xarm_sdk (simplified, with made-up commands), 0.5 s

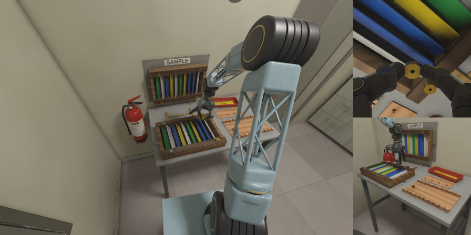R 676 -111 121, 1 0 -100, 77 63 0, 20, tips 0 -22 175, 30 106 172, 0 21 178, -30 95 176. Base. Camera 21 191 796, 71 -10 -70, -15 -99 0
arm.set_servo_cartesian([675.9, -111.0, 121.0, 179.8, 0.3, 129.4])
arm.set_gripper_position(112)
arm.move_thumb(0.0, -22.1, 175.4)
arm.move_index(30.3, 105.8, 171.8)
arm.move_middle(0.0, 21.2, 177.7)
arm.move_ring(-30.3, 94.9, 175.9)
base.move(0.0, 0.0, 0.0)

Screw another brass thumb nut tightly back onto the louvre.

arm.set_servo_cartesian([687.9, -1.5, 120.8, 179.6, 0.0, 189.6])
arm.set_gripper_position(31)
arm.move_thumb(0.0, -9.4, 170.7)
arm.move_index(30.3, 108.4, 170.0)
arm.move_middle(0.0, 1.2, 169.6)
arm.move_ring(-30.3, 94.5, 176.1)
base.move(-0.1, 0.0, 0.0)
